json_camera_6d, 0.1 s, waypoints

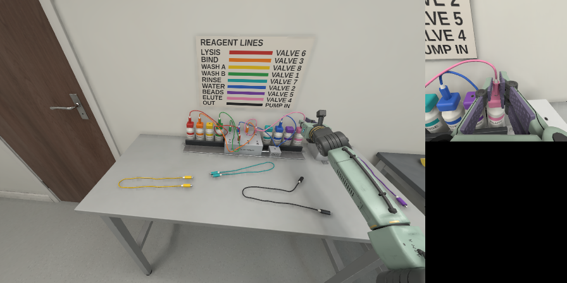R 423 -87 731, 17 -39 91, 98 10 -14, 13. Base. Head 6 36. Camera 1365, 0 -81 -58
{"arm": {"position": [0.423, -0.087, 0.731], "rotation": [0.040, -0.915, -0.401, 0.984, 0.105, -0.142], "gripper": 0.013}, "base": [0.000, 0.000, 0.000], "head": [0.100, 0.621]}

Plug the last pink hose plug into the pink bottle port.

{"arm": {"position": [0.423, -0.077, 0.739], "rotation": [0.045, -0.919, -0.391, 0.984, 0.108, -0.140], "gripper": 0.000}, "base": [0.000, 0.000, 0.000], "head": [0.099, 0.623]}
